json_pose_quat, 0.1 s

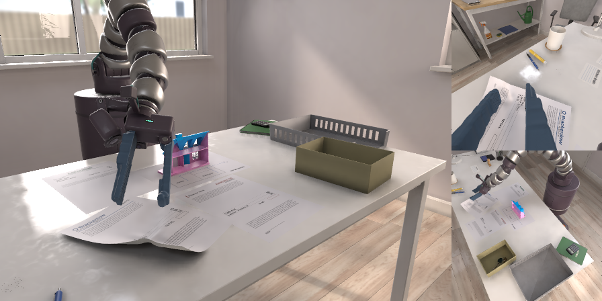R 740 -303 97, 54 -55 -64, -62 -78 14, 65. Camera 1324 -534 381, -73 60 -31, 64 77 0
{"arm": {"position": [0.740, -0.303, 0.097], "rotation": [0.197, 0.863, -0.271, 0.377], "gripper": 0.065}}

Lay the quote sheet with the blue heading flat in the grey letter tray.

{"arm": {"position": [0.753, -0.301, 0.096], "rotation": [0.152, 0.892, -0.198, 0.376]}}
